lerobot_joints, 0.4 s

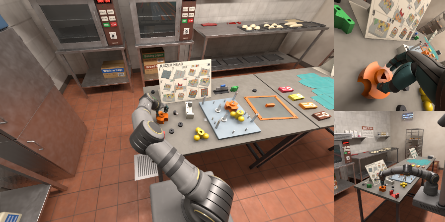R joints -47 64 -51 73 11 49 76, 601 60 63, 0 0 -100, 48 -88 0, 44, tips 12 11 104, 18 68 105, 3 67 105. Torso joints 591. Base. Head -12 47. Camera 18 144 713, 67 -14 -73, -20 -98 0
{"j1.pos": -47.0, "j2.pos": 64.0, "j3.pos": -51.5, "j4.pos": 72.9, "j5.pos": 10.7, "j6.pos": 49.2, "j7.pos": 75.6, "grip.pos": 55, "thumb_x.pos": 12.5, "thumb_y.pos": 10.8, "thumb_z.pos": 104.4, "index_x.pos": 18.0, "index_y.pos": 67.6, "index_z.pos": 105.3, "middle_x.pos": 3.1, "middle_y.pos": 67.3, "middle_z.pos": 105.3, "t1.pos": 590.6, "forward.pos": 0.0, "left.pos": 0.0, "turn_left.pos": 0.0, "pan.pos": -11.5, "tilt.pos": 46.9}

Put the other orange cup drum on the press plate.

{"j1.pos": -46.8, "j2.pos": 65.4, "j3.pos": -50.9, "j4.pos": 72.9, "j5.pos": 11.0, "j6.pos": 48.0, "j7.pos": 76.2, "grip.pos": 42, "thumb_x.pos": 12.6, "thumb_y.pos": 11.9, "thumb_z.pos": 104.4, "index_x.pos": 17.9, "index_y.pos": 59.7, "index_z.pos": 105.3, "middle_x.pos": 3.1, "middle_y.pos": 59.3, "middle_z.pos": 105.3, "t1.pos": 590.6, "forward.pos": 0.0, "left.pos": 0.0, "turn_left.pos": 0.0, "pan.pos": -11.6, "tilt.pos": 46.9}
